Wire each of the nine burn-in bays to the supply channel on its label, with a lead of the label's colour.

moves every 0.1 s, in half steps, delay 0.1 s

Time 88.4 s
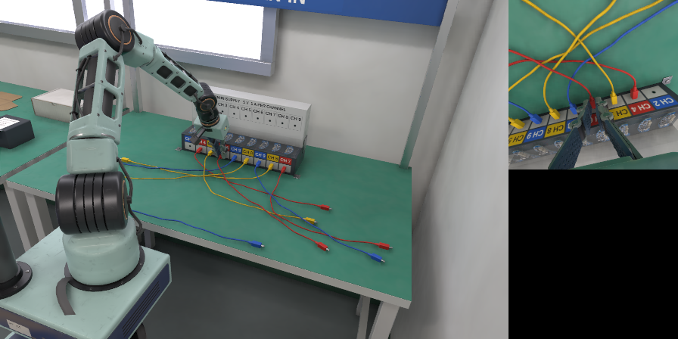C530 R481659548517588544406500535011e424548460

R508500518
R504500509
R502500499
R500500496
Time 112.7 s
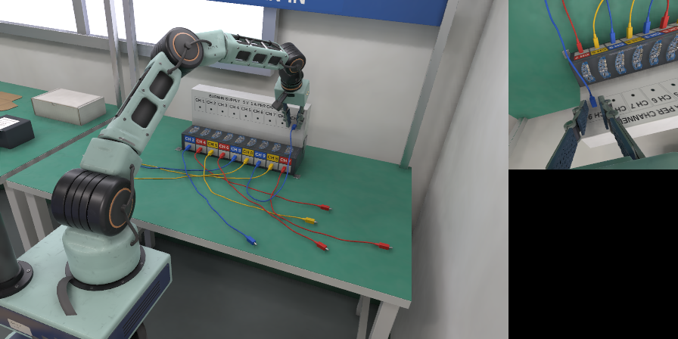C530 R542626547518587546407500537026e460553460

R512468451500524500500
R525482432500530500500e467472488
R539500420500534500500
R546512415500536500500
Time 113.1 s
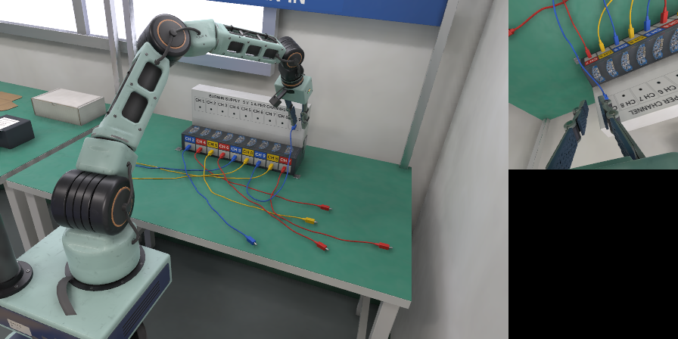C530 R547622532528587542417500556026e454546457

R543516414498538501500
R544522411498538501500
R544530416500536500500
R546532415500538500500
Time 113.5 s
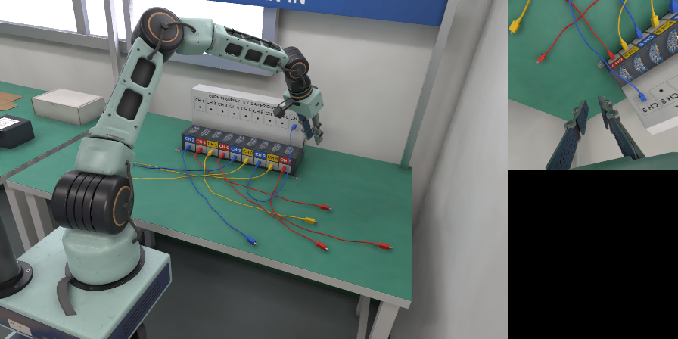C530 R557627513538587533436499577026e452544455

R544532416497538499500e497514514
R543532414497536499500e501520517
R544534416500536500500e507522517
R547534412500538500500
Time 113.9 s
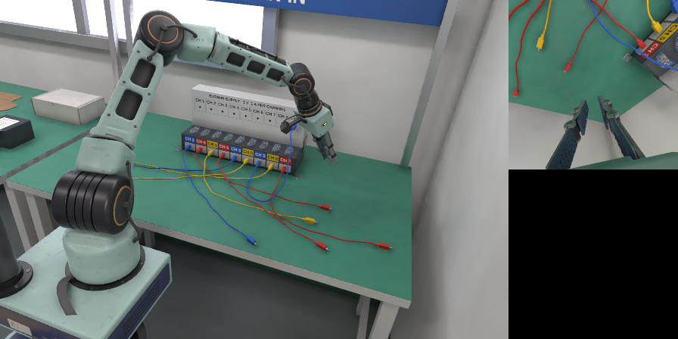C530 R566634494546587521460499592026e453547458

R546532415498538501500
R545532413498538501500
R546532415499536498500
R546532415499536498500
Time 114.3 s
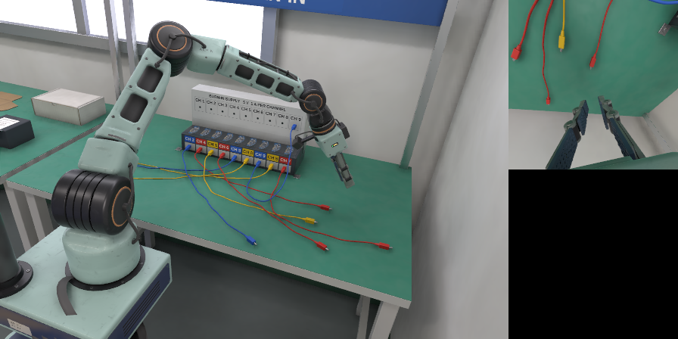C530 R576641476550587507487500599026e458553461

R546534415500538500500
R548532414500538500500e541548515
R548532414500538500500e543552514
R543530423499534498500
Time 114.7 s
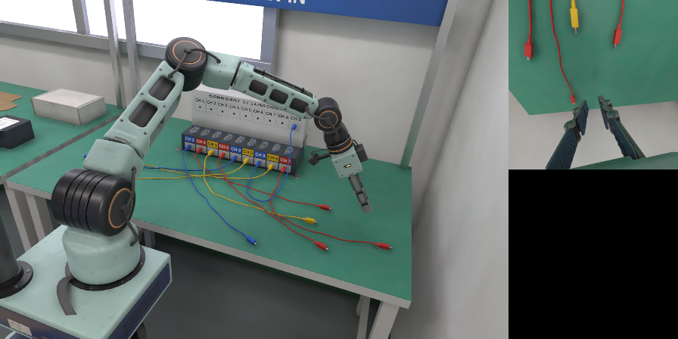C530 R587648457549587493515500599026e467563464

R538526431499530498500
R528518449500522500500
R517510469500512500500
R508506483500506500500
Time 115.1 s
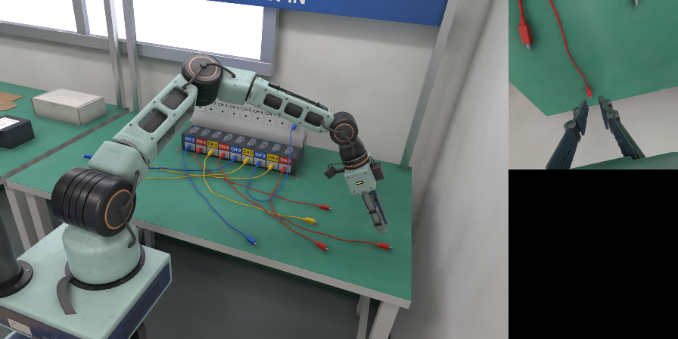C530 R593652445548587484532500595026e475569464

hold
hold
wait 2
R502508499
R504516498
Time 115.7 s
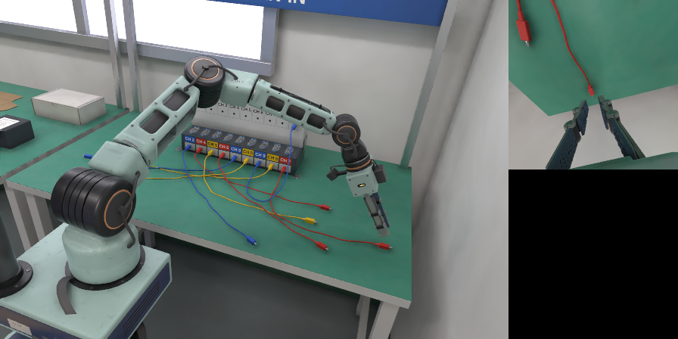C530 R593652445548586484533500595026e475570463

R504528498500502500500
R504536500
R504536500
R504530498
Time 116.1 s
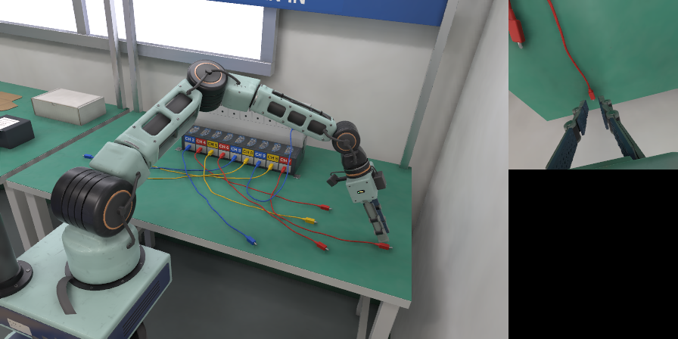C530 R594659445547587483534500594026e477573464

R501524497
R500518500
R500510500
hold
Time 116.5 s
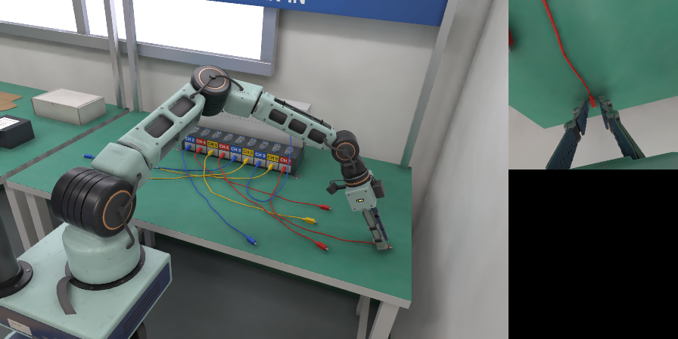C530 R594664444547586483533500594026e478575464

hold
R498500501500500500474
hold
hold
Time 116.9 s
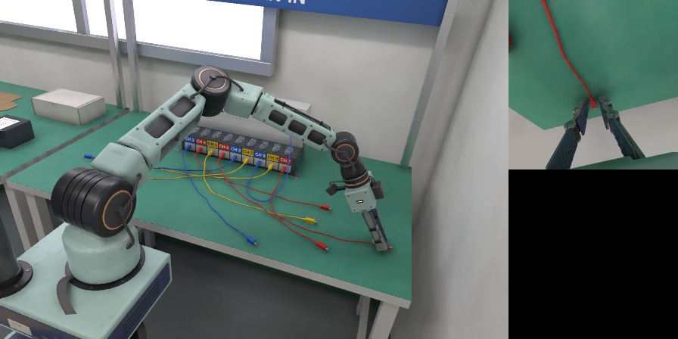C530 R594664444547586483533500594019e478575464

hold
hold
hold
hold
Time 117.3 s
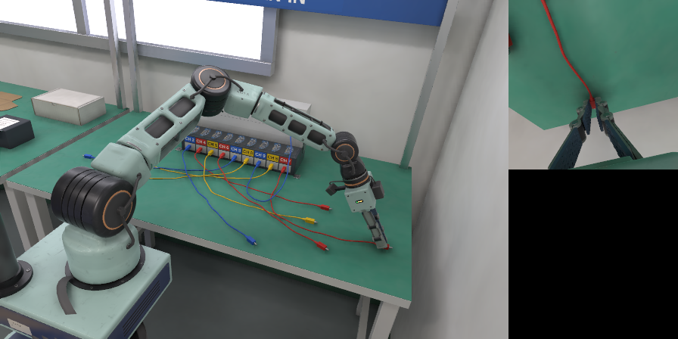C530 R594664444547586483533500594011e478575464

hold
R498488501500496500500e494496501
R494474501500490500500
R486456504500482500500
R479444511500476500500
